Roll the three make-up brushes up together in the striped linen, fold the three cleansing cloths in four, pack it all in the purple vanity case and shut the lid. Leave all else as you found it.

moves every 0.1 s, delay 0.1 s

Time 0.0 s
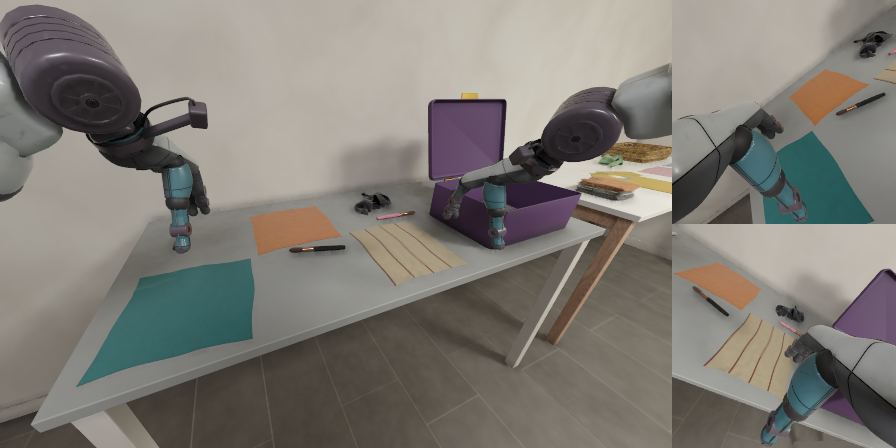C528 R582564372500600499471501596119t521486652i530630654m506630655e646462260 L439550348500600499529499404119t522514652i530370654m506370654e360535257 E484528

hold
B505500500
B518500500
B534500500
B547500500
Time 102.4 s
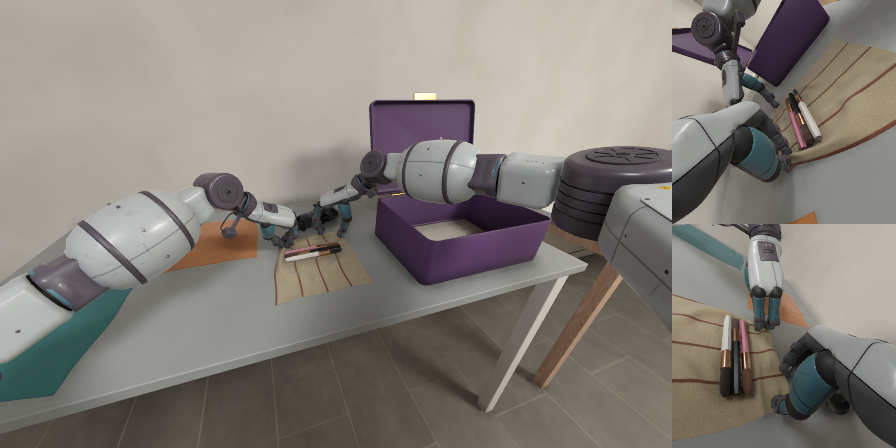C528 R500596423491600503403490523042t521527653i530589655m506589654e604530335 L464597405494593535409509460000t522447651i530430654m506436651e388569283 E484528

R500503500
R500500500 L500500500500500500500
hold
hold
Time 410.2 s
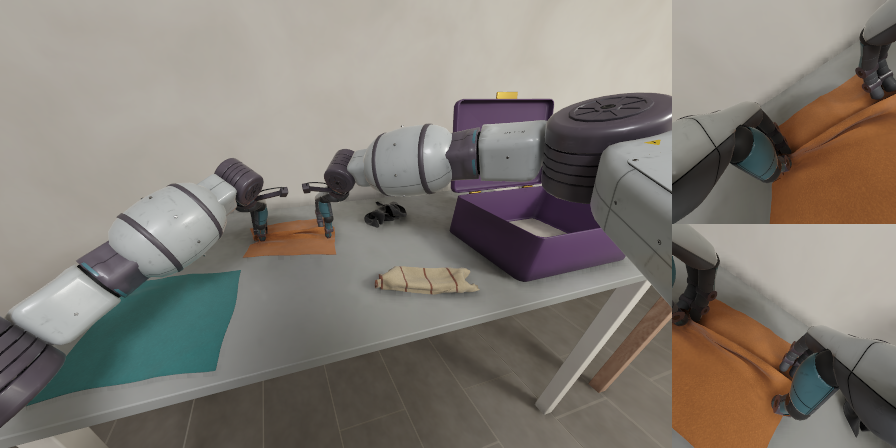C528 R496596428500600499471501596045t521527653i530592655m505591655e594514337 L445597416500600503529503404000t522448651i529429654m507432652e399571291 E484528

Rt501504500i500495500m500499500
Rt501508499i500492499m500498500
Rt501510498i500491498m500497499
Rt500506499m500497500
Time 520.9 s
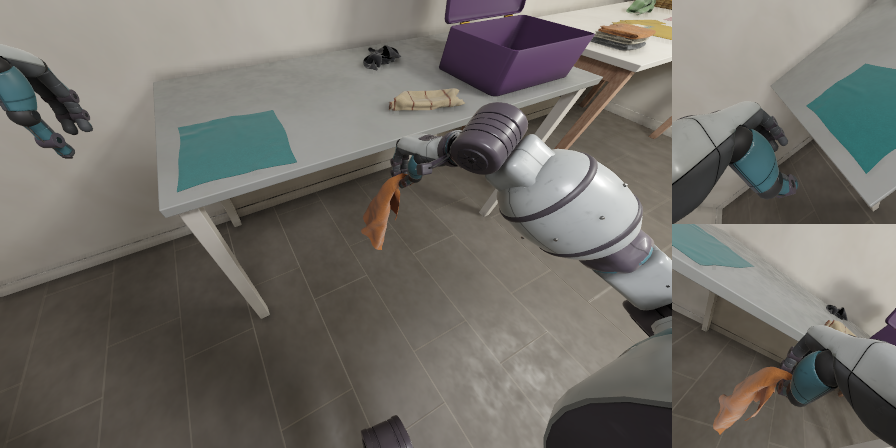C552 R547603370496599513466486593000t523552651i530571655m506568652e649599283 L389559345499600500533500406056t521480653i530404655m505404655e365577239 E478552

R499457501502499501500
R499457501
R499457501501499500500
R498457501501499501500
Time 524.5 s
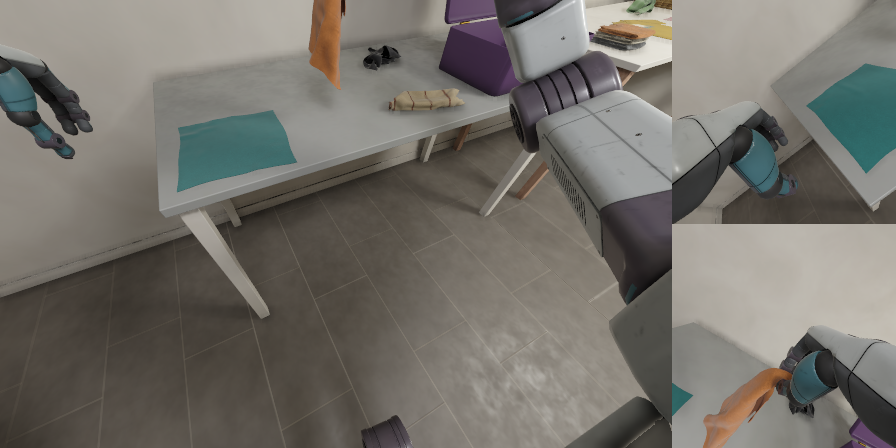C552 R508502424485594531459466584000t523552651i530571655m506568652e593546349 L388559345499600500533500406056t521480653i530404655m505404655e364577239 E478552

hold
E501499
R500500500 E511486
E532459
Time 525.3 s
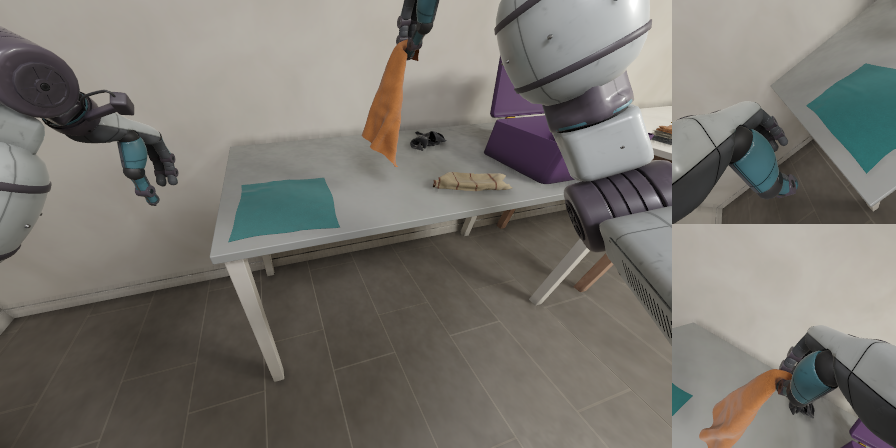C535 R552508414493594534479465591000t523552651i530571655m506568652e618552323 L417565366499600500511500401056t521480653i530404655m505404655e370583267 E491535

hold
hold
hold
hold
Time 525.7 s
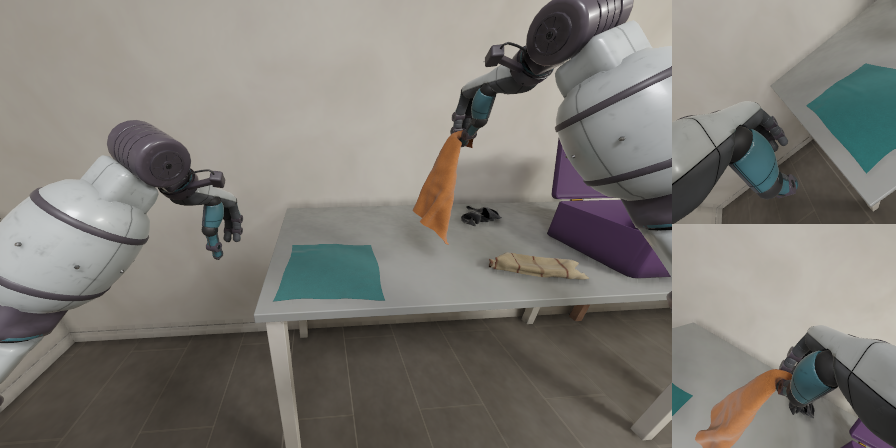C524 R580512404498594535493465594000t523552651i530571655m506568652e631556303 L440569376499600500495500400056t521480653i530404655m505404655e377587286 E500524

hold
hold
hold
hold
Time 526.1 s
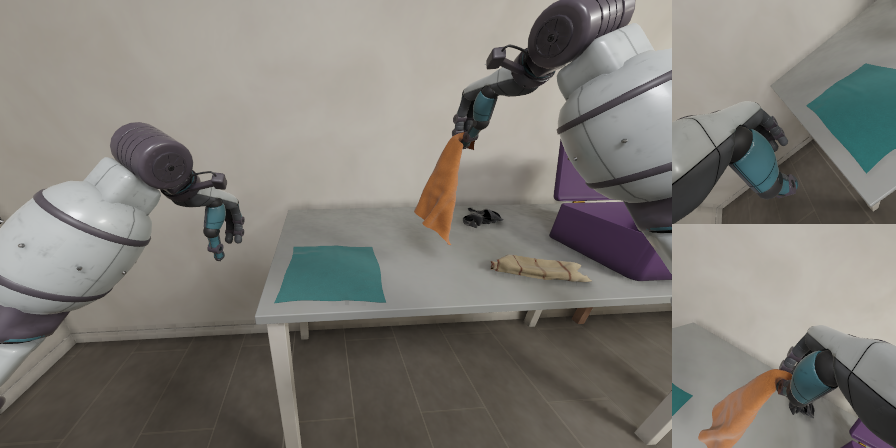C524 R580512403498594535494465594000t523552651i530571655m506568652e631556302 L440569376499600500495500400056t521480653i530404655m505404655e378587287 E500524

hold
hold
R499500500
B500499500
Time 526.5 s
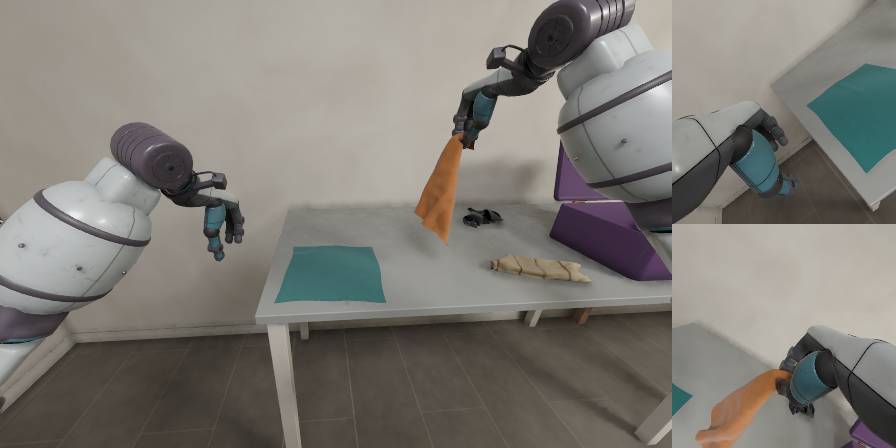C524 R580512403498594535494465594000t523552651i530571655m506568652e631556302 L440569376499600500495500400056t521480653i530404655m505404655e378587287 E500524

R498500500 B500498500
R498500500 B500497500
R497500500 B500496500
R496500500 B500496501
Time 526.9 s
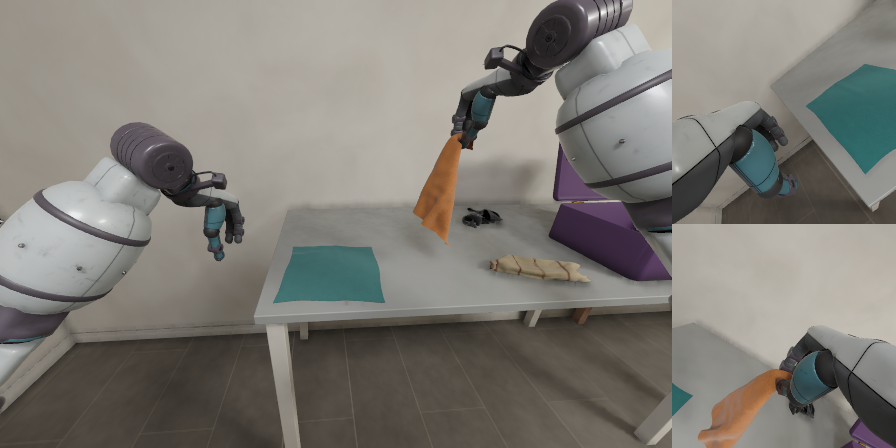C524 R579512404498594535494465594000t523552651i530571655m506568652e631556303 L440569376499600500495500400056t521480653i530404655m505404655e377587287 E500524

R496500500 B499495501
R495500500 B499494501
R495500499 B500493500
R495500500e499498501 B500493500
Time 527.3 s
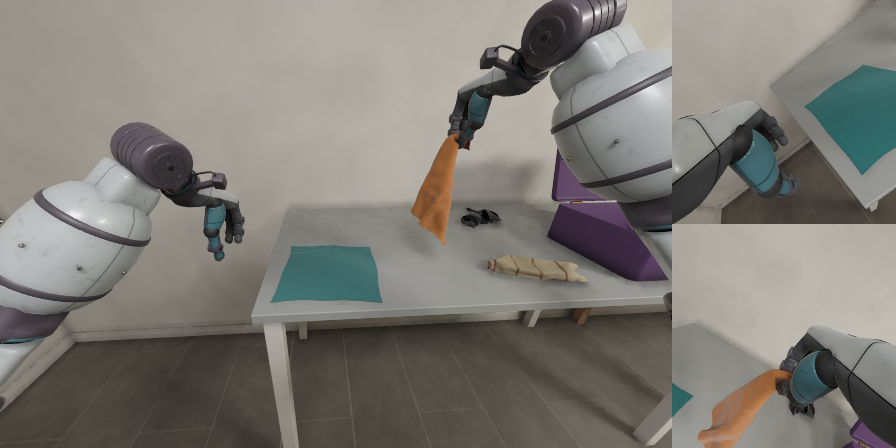C524 R577512403498594535494465594000t523552651i530571655m506568652e630556303 L440569376499600500495500400056t521480653i530404655m505404655e377587287 E500524

R493501501e499497501 B500492500
R492500500 B499491501
R492499499 B499490501
R492500499 B499490501
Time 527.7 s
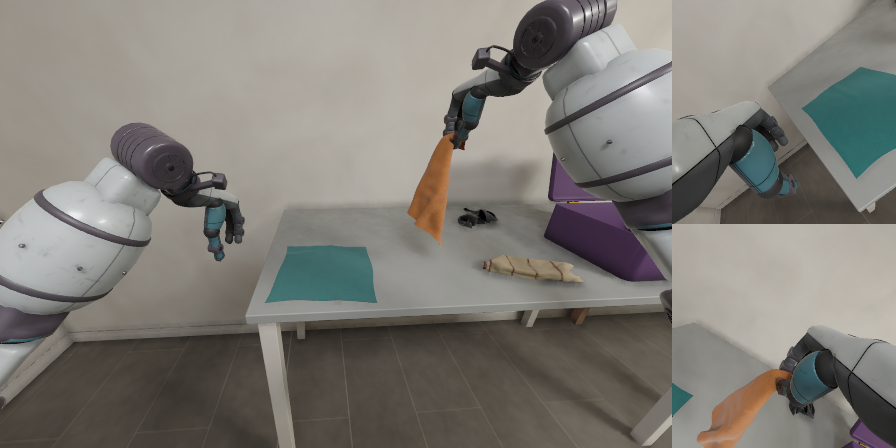C524 R574513403498594535494465594000t523552651i530571655m506568652e629556304 L440569376499600500495500400056t521480653i530404655m505404655e377587287 E500524

R491500500 B500489501
R490501501 B500489501
R489500501500501500500 B500488501
R489500500 B499487501
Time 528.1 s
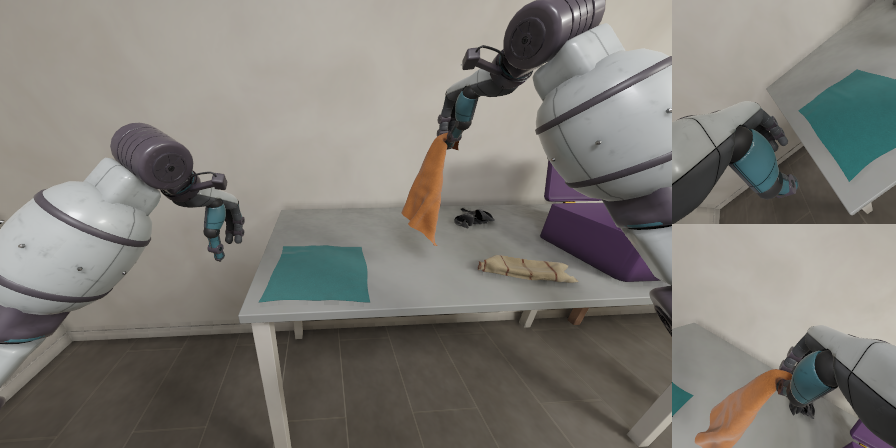C524 R570513403498594535494465594000t523552651i530571655m506568652e627556305 L440569376499600500495500400056t521480653i530404655m505404655e377587287 E500524

R489499500 B499487501
R489500500 B499486501
R488500500 B499486501
R487500501 B499485502
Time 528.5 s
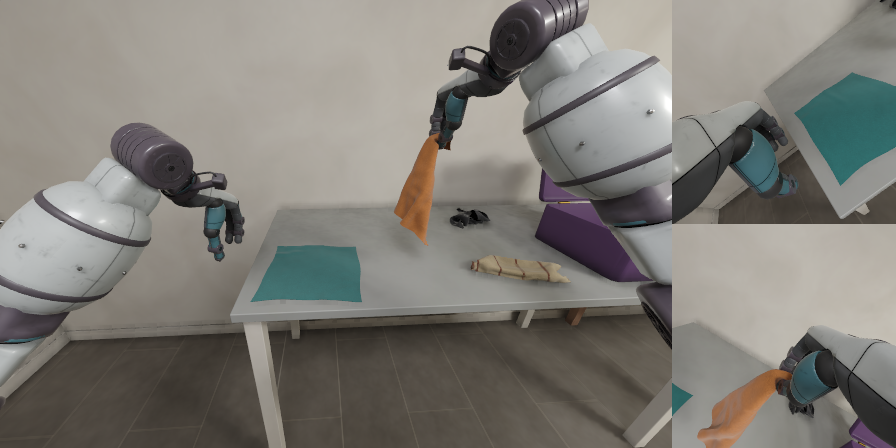C524 R566513403499594535494465594000t523552651i530571655m506568652e624555307 L440569376499600500495500400056t521480653i530404655m505404655e377587287 E500524

R487499500 B499485502
R487500500 B499484502
R487500500499501500500 B499484501
R486500500 B500483501
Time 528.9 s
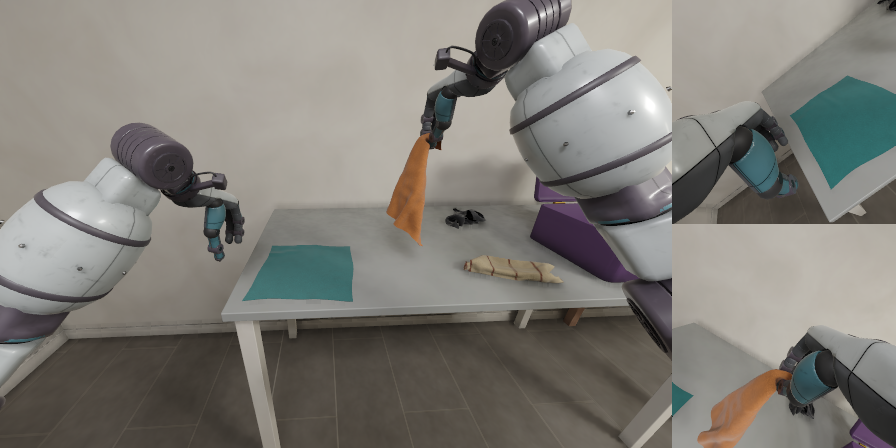C524 R560513404499594535495465594000t523552651i530571655m506568652e621555309 L440569376499600500495500400056t521480653i530404655m505404655e377587287 E500524

R485500501 B500483501
R486501501 B499483502
R486500501 B499483502
R484499499 B499483501
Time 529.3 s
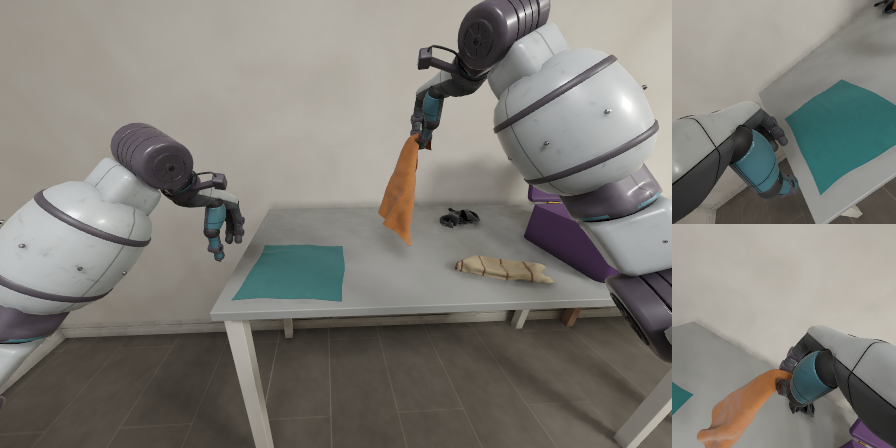C524 R554513404499594534495466594000t523552651i530571655m506568652e617554311 L440569376499600500495500400056t521480653i530404655m505404655e377587287 E500524

R485500500 B499482501
R485501501 B499482501
R485500501501501500500e493497504 B499482502
R485500500 B499482502
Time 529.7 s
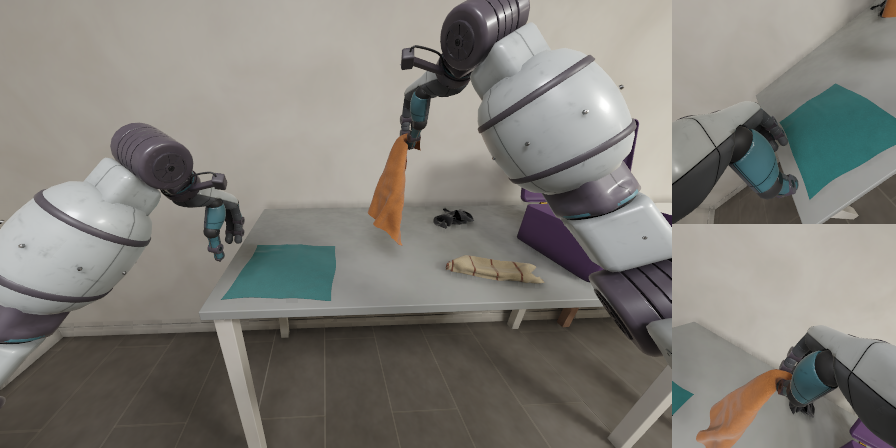C524 R547513404499594534495466594000t523552651i530571655m506568652e613554314 L440569376499600500495500400056t521480653i530404655m505404655e377587287 E500524

R485499500 B499482502
R485500500 B499482501
R485500501 B499482501
R484500501 B499482502
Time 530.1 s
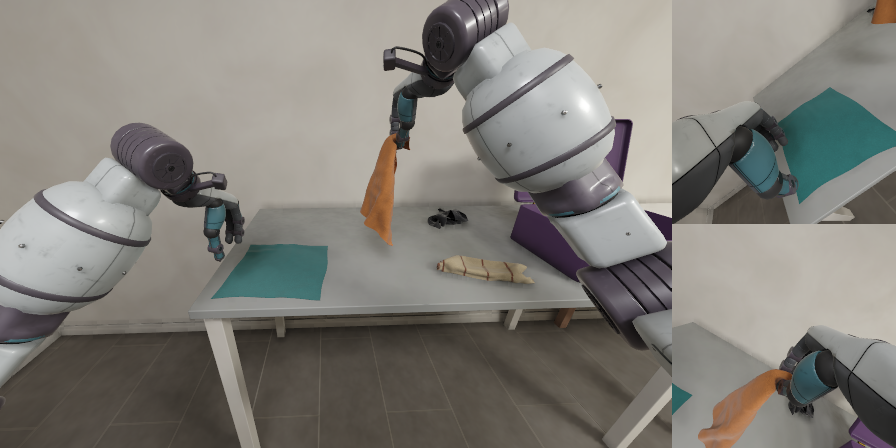C524 R541513404499594535496465594000t523552651i530571655m506568652e609553316 L440569376499600500495500400056t521480653i530404655m505404655e377587287 E500524

R485500501 B499483502
R485500500 B499483501
R485500500500501500500 B499483501
R485500501 B499482502
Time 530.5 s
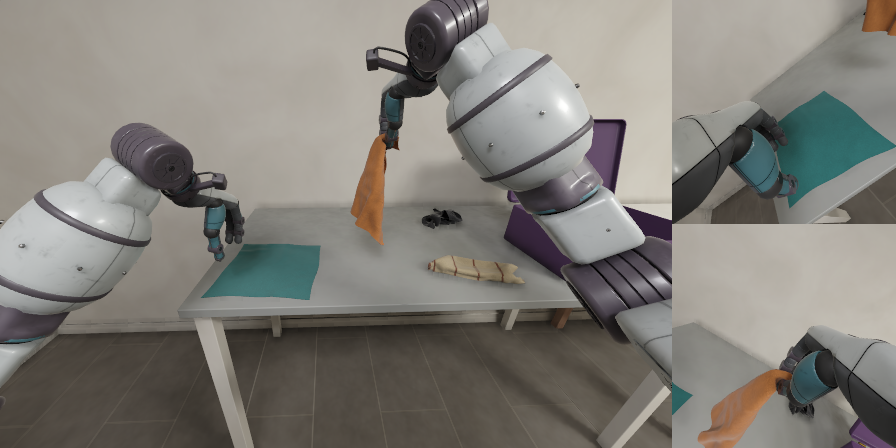C524 R535513404499594535496465594000t523552651i530571655m506568652e605552318 L440569376499600500495500400056t521480653i530404655m505404655e377587287 E500524

R486500501 B499483502
R486500500 B499483501
R486500500 B499484501
R486499501 B500484501
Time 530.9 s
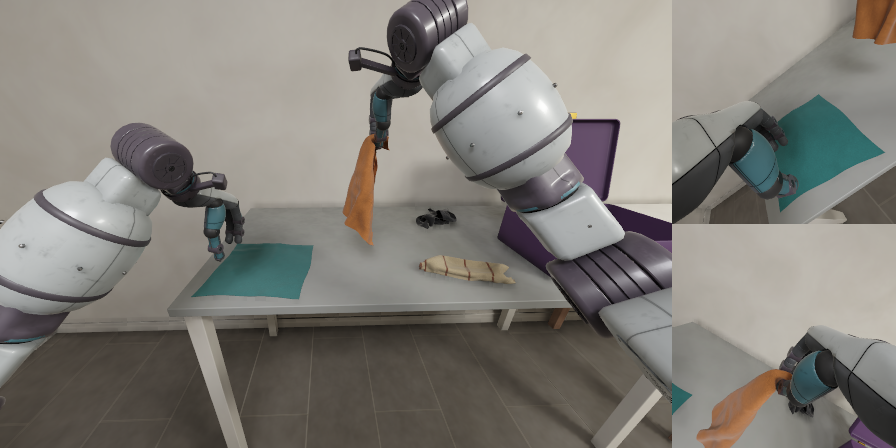C524 R529513404500594535497465594000t523552651i530571655m506568652e601551319 L440569376499600500495500400056t521480653i530404655m505404655e377587287 E500524

R487499501e493495503 B500485502
R487500501 B499485502
R488501501500501500500 B499485501
R488500500 B499486501
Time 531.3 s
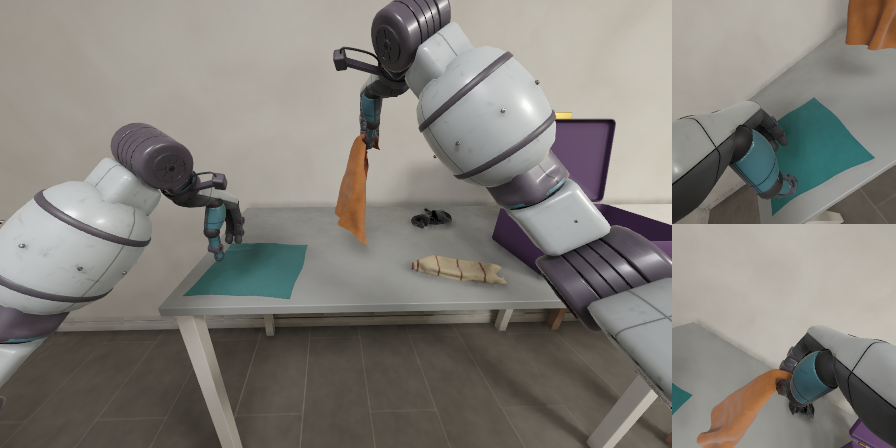C524 R523513404500594535497465594000t523552651i530571655m506568652e597550321 L440569376499600500495500400056t521480653i530404655m505404655e377587287 E500524

R489500500 B499487501
R488501501 B499487501
R489499500 B500487501
R490499500 B500488501
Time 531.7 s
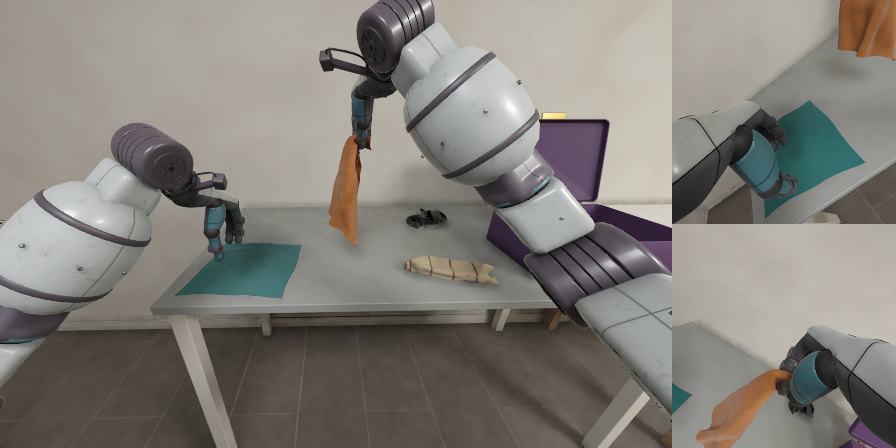C524 R518513405500594535498465594000t523552651i530571655m506568652e594549322 L440569376499600500495500400056t521480653i530404655m505404655e377587287 E500524

R491500501 B499489501
R490501501 B499490501
R491499500 B499490501
R493499500 B500491501
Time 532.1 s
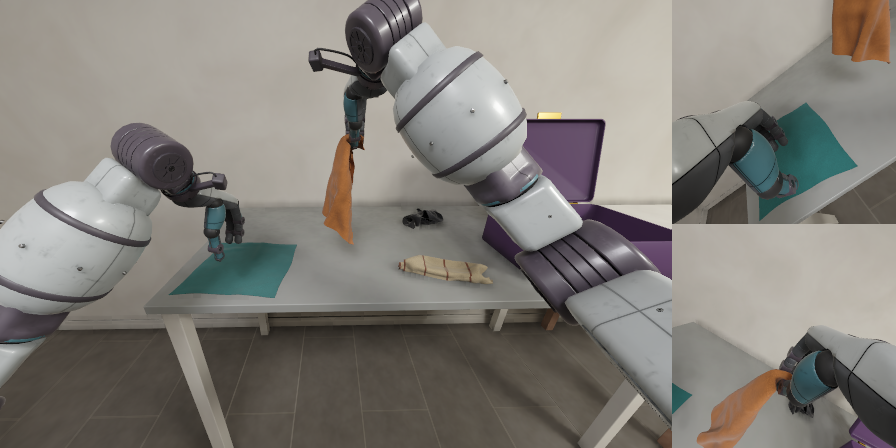C524 R514513405500594535498465594000t523552651i530571655m506568652e591549323 L440569376499600500495500400056t521480653i530404655m505404655e377587287 E500524

R494500501 B500491501
R493501501 B500492500
R493500500 B499493500
R495499499500501500500 B499494501
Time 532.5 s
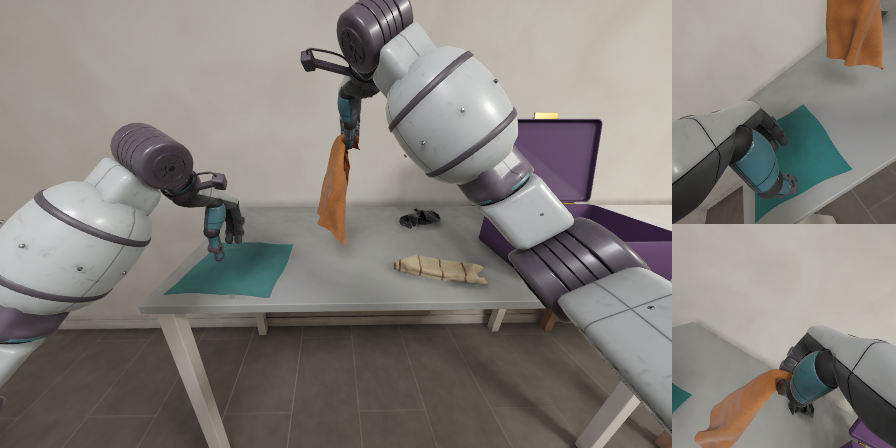C524 R511513405500594535498465594000t523552651i530571655m506568652e588548323 L440569376499600500495500400056t521480653i530404655m505404655e377587287 E500524

R495499499 B500495501
R496500500 B500495500
R497501502 B500496500
R498501501 B500497500
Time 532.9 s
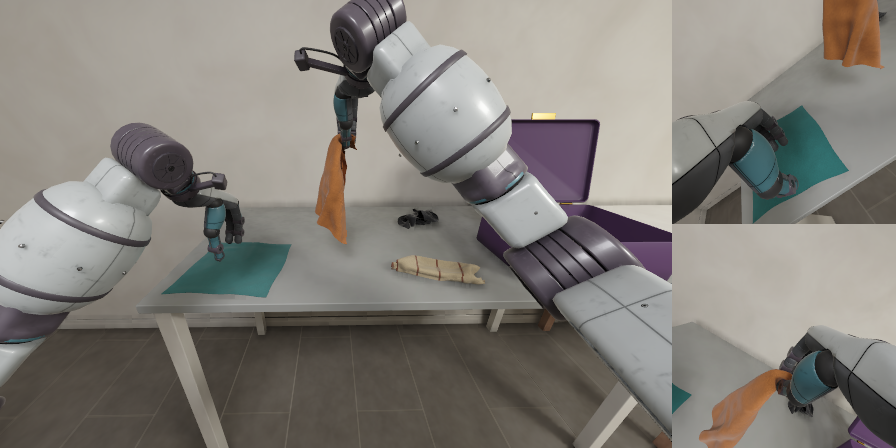C524 R510513405500594535499465594000t523552651i530571655m506568652e587548324 L440569376499600500495500400056t521480653i530404655m505404655e377587287 E500524

hold
B500499500
R499500500
hold
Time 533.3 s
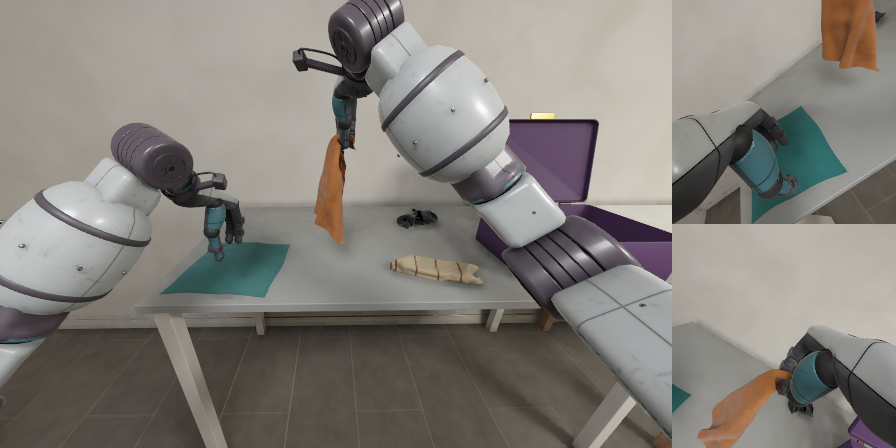C524 R509513405500594535499465594000t523552651i530571655m506568652e587548324 L440569376499600500495500400056t521480653i530404655m505404655e378587287 E500524

hold
hold
hold
hold
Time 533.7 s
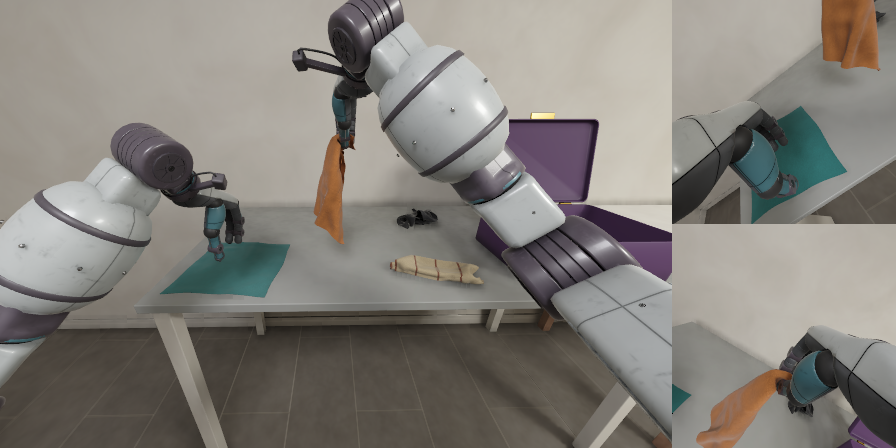C524 R509513405500594535499465594000t523552651i530571655m506568652e586548324 L440569376499600500495500400056t521480653i530404655m505404655e378587287 E500524

hold
hold
hold
hold
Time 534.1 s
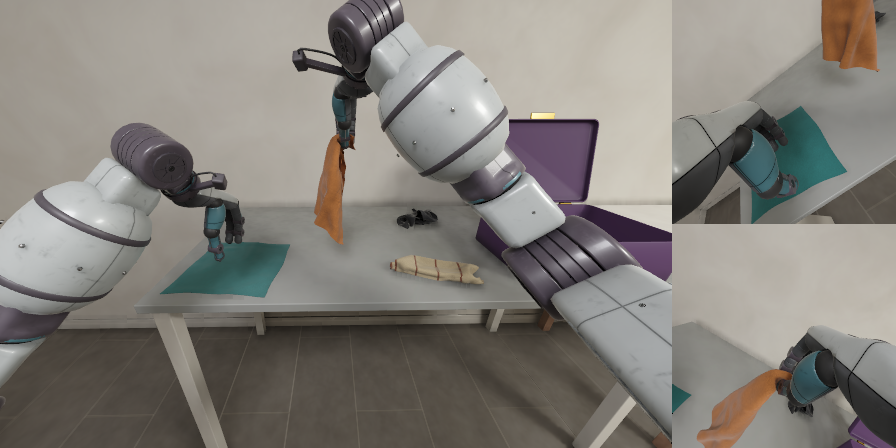C524 R509513405500594535499465594000t523552651i530571655m506568652e586548324 L440569376499600500495500400056t521480653i530404655m505404655e378587287 E500524

hold
hold
hold
hold
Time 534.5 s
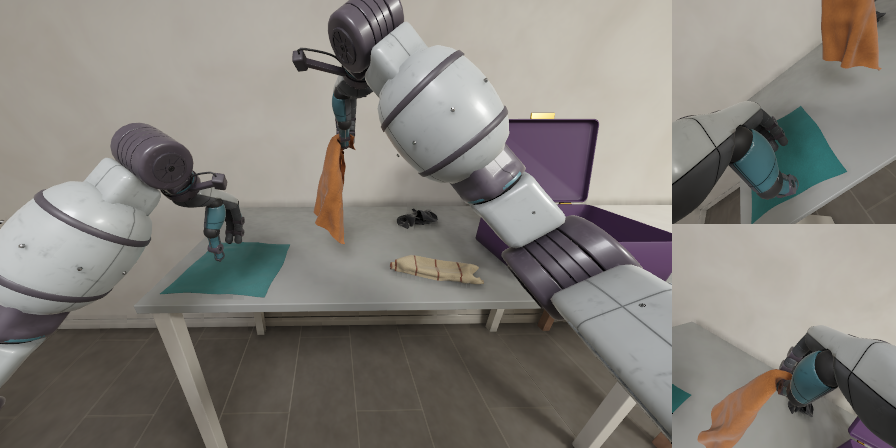C524 R509513405500594535499465594000t523552651i530571655m506568652e586548324 L440569376499600500495500400056t521480653i530404655m505404655e378587287 E500524

hold
hold
hold
hold
L500499500500500499500t500498500i500501500m500501500
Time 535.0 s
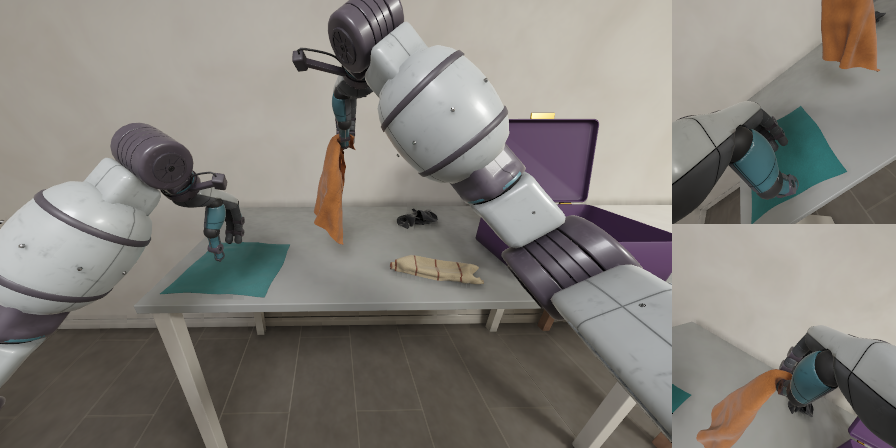C524 R509513405500594535499465594000t523552651i530571655m506568652e586548324 L440569376499600500495500400056t521480653i530404655m505404655e378587287 E500524

R500498500 L501497501500500496500t500496500i500502500
R500496500 L503494503500499492500t501493499i500504499m500503499
R500493500501500500500 L504490505500498487500t500499500i500501500m500502500
R500492500 L506488506500498484500t500502500
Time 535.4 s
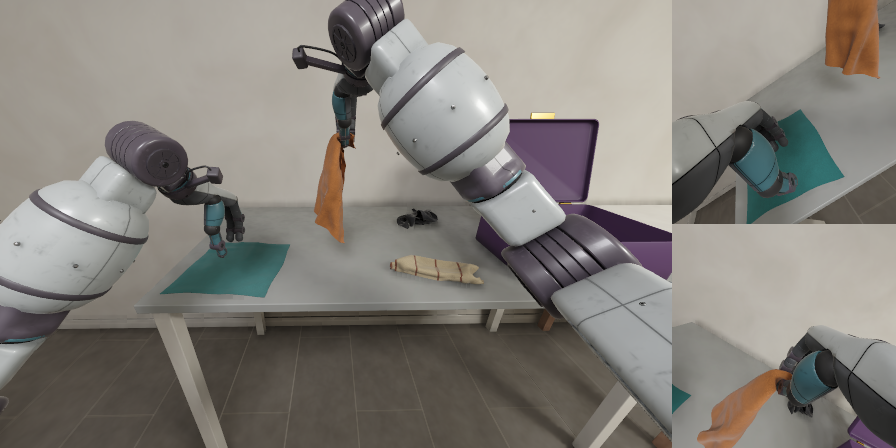C524 R509511405500594535499465594000t523552651i530571655m506568652e586547324 L441567377507600500496501400049t522475653i530407654m506405654e378588287 E500524

R500491500502500500500 L507488506500499482500
R500491500 L507488506500499482500
R500491500501500500500 L508489506500498482500
R500491500501500500500 L509490506499498482500
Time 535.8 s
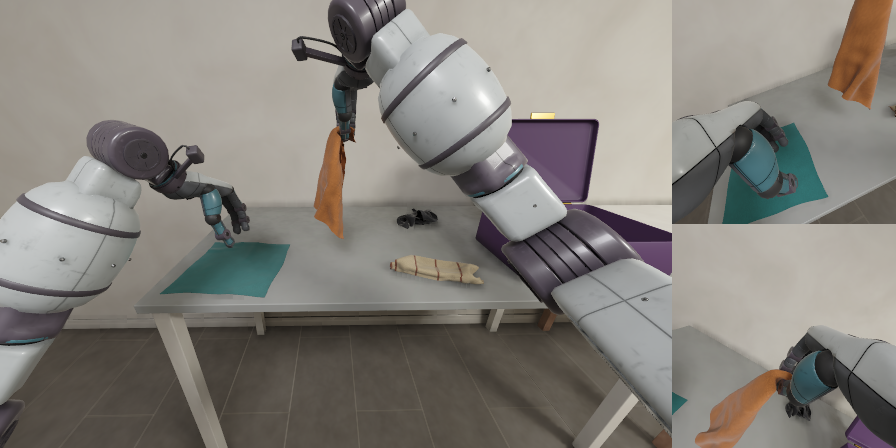C524 R509508405500593537499463593000t523552651i530571655m506568652e586545324 L445562380533595501499501400052t521478653i530406655m506406655e382593287 E500524

R500492500 L509491506499498483500
R500492500502500500500 L509492506500498483500
R500491499 L509493506500498482500
R500491499 L510494505500498482500
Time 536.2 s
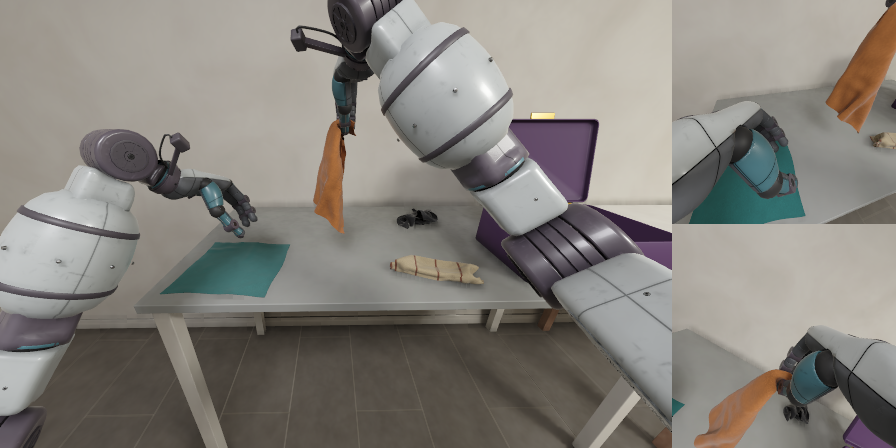C524 R509504405500592539499461592000t523553651i530571655m506568652e585543324 L450557383556583502502501400052t521478653i530406655m506406655e387598288 E500524

R499491500501499500500 L511496505500498482500
R499492500 L512497505500498482500
R500491500502500501500 L512498506500498482500
R500491500 L512499505501499482500
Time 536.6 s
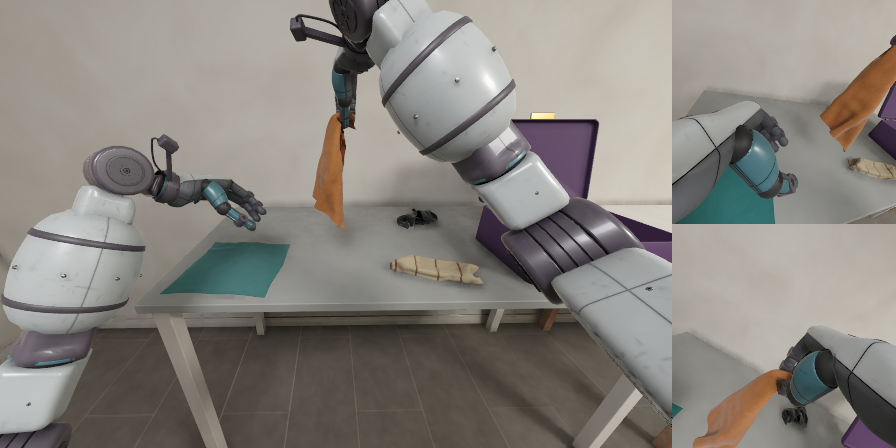C524 R509500405500592540498460592000t523553651i530571655m506568652e585541325 L455555385575566504505500400052t521478653i530406655m506406655e394607287 E500524

R500491500502500500500 L513499505502499482500
R500491500 L514500505501499482500
R500492500501500500500 L515500505501499482500
R501492500501500500500 L515500505501499482500
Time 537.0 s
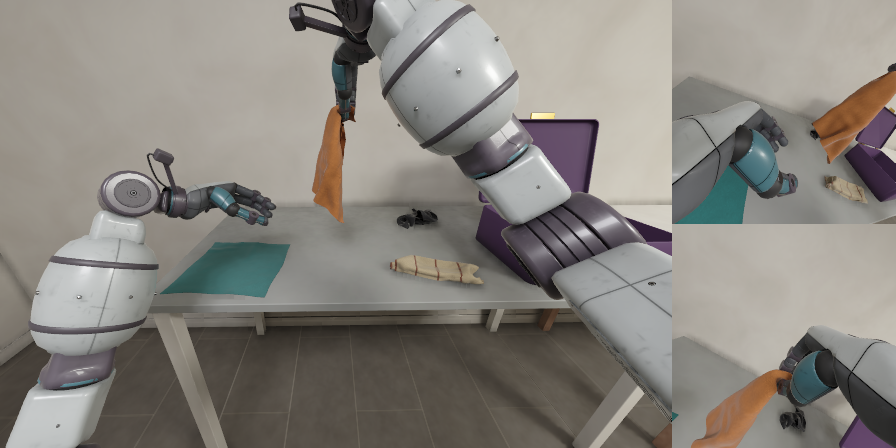C524 R509496405500591542499458591000t523553651i530571655m506568652e584539325 L462553387590544506506500400052t521478653i530406655m506406655e403617285 E500524

R501492500501500500500 L516501505502499482500
R500491500502500500500 L516501505502499482500
R500491500 L517501505501499482500
R500491500e502492499 L518502505501499482500
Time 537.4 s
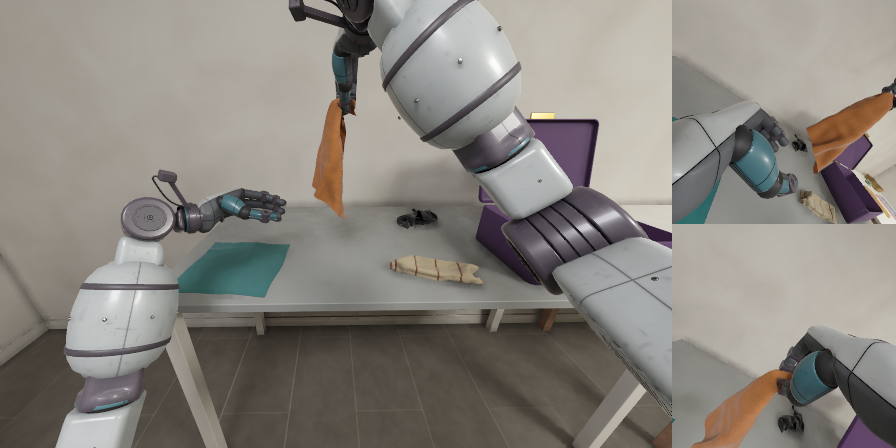C524 R509493405500590544498456590000t523553651i530571655m506568652e584537325 L468552390598519508508501400052t521478653i530406655m506406655e416627282 E500524

R500491500501500500500 L519502504501498482500e530520488
R500491500502500500500 L519502504501498482500e520518485
R500491499 L519501504502499482500e514515485
R500491499501500501500 L519502505502499482500e514514486
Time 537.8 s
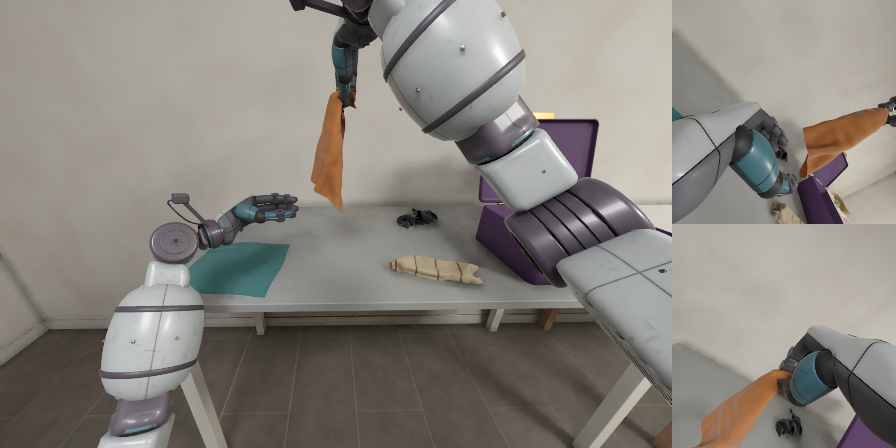C524 R509489405500589545499455589000t523553651i530571655m506568652e584534325 L476552392599493510510500401052t521478653i530406655m506406655e428635277 E500524

R500492500501500501500 L519503504501499484500e511512487
R500494501501500500500 L517503503501499486500e508510489
R500495500 L513502502501499488500e506507491
R500497500501500500500 L509502502500499491500e505505493
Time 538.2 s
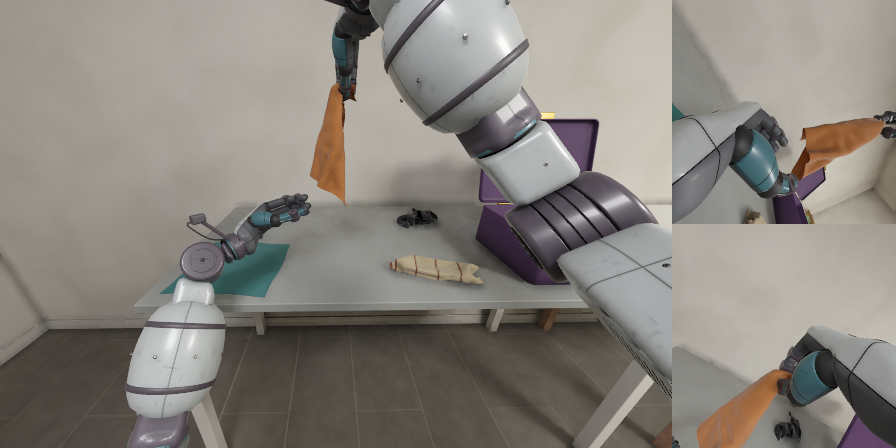C524 R509486405499589546499454589000t523553651i530571655m506568652e583532325 L484551393595471511512500401052t521478653i530406655m506406655e432639272 E500524

R500498500 L505501501
hold
hold
hold
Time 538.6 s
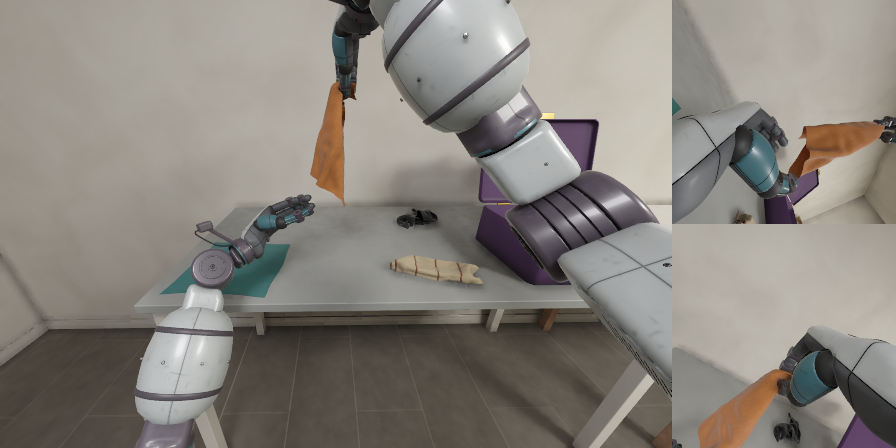C524 R509485405499588547499453588000t523553651i530571655m506568652e583532325 L485552394593466512513500401052t521478653i530406655m506406655e434641270 E500524

hold
hold
hold
hold
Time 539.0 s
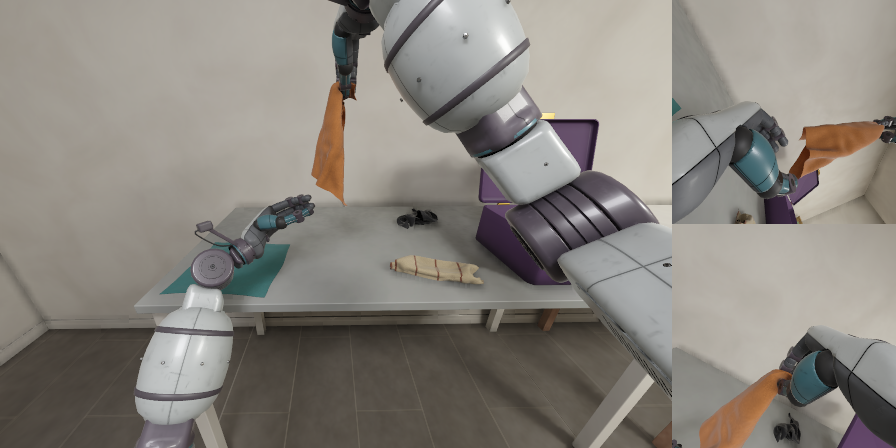C524 R509485405499588547499453588000t523553651i530571655m506568652e583532325 L485552394593466512513500401052t521478653i530406655m506406655e434641270 E500524

hold
hold
hold
hold
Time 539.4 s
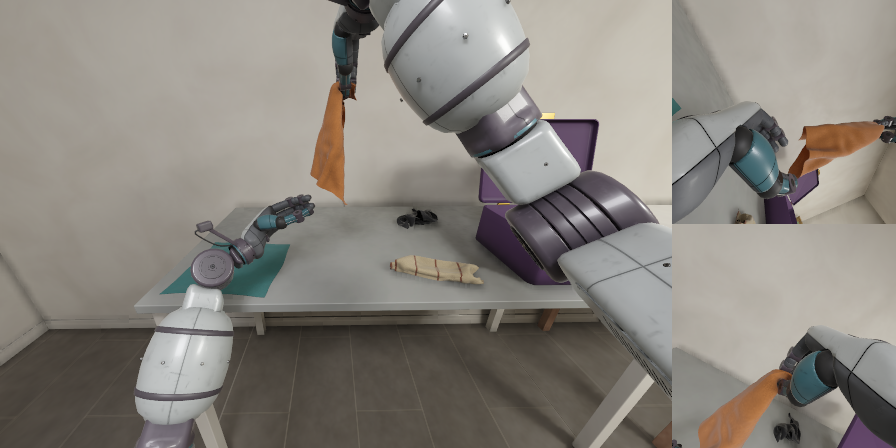C524 R509485405499588547499453588000t523553651i530571655m506568652e583532325 L485552394593466512513500401052t521478653i530406655m506406655e434641270 E500524

hold
hold
hold
hold
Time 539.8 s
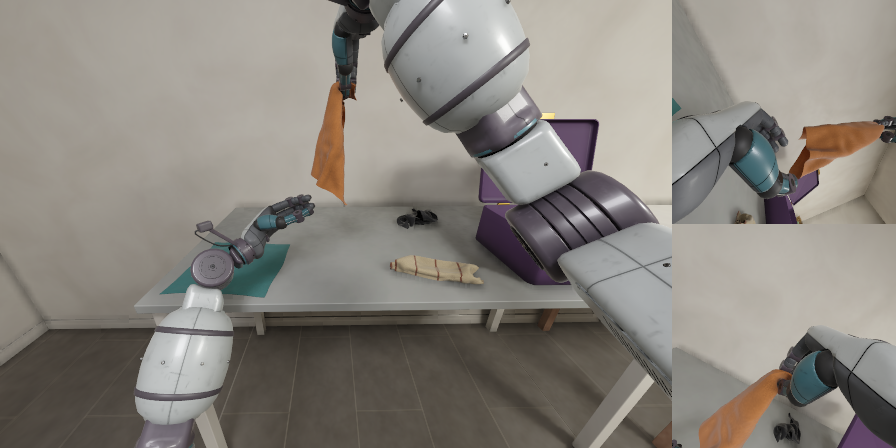C524 R509485405499588547499453588000t523553651i530571655m506568652e583532325 L485552394593466512513500401052t521478653i530406655m506406655e434641270 E500524

hold
R500499499500496500500
R501499498500492500500
R502499497500488500500
R503499497500485500500
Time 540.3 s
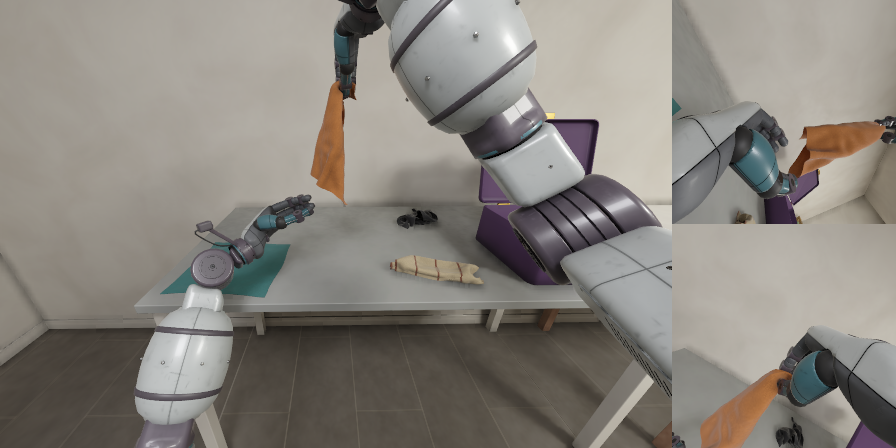C524 R509485405496588547492453588000t523553651i530571655m506568652e585533324 L485552394593466512513500401052t521478653i530406655m506406655e434641270 E500524

R502499497500484500500
R501499497500484500500
R501499497500484500500
R502499497500483501500
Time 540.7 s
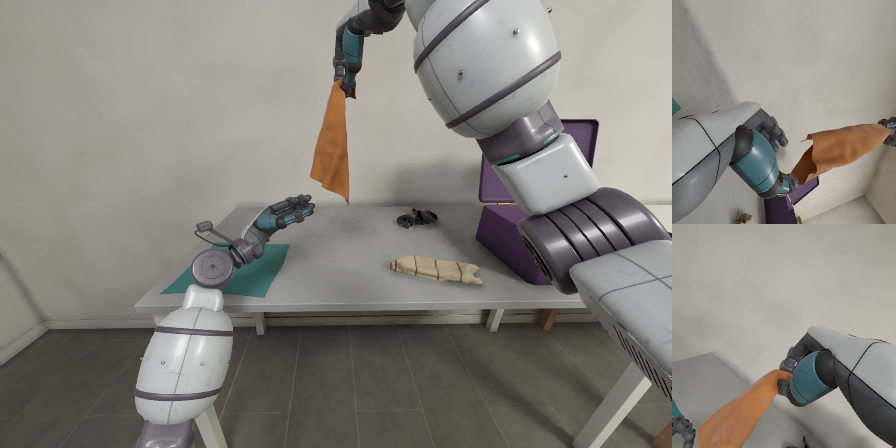C524 R509485403486588545472453584000t522553651i530571655m506568652e588537324 L485552394593466512513500401052t521478653i530406655m506406655e434641270 E500524

R502499497500483501500
R502500497500484501500
R501499498500484500500
R501499498500484500500
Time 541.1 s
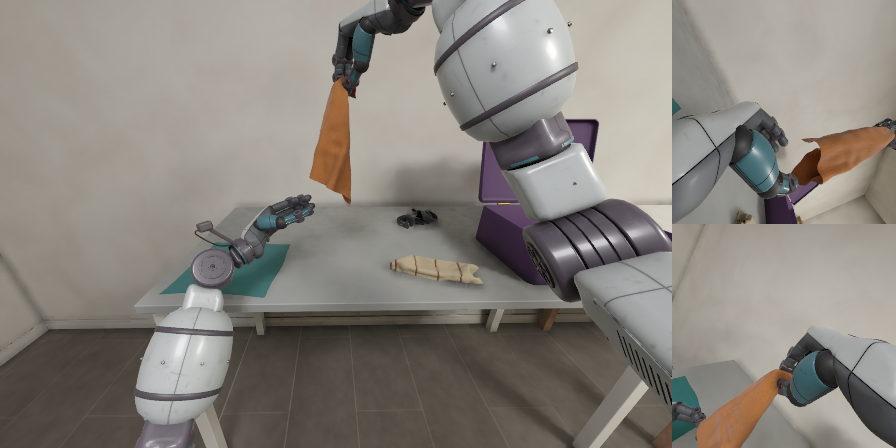C524 R509484402475588540453453575000t522553651i530571654m506568652e591540323 L485552394593466512513500401052t521478653i530406655m506406655e434641270 E500524

R501499497500484500500
R501500497500484500500
R501500498499484500500m500497499
R501500498499484500500
